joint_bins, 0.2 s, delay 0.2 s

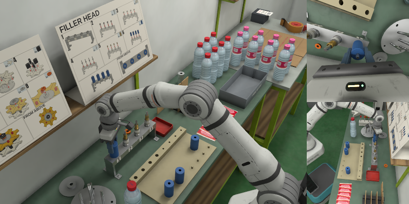R joints 43 42 78 0 61 167, 523 -436 146, 0 0 -100, 51 86 0, 37. Torso joints 523. Base. Camera 589 449 1084, -21 -75 -63, -96 27 -1

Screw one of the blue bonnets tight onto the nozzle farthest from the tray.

128 128 128 128 128 128 121 128 128 128 128
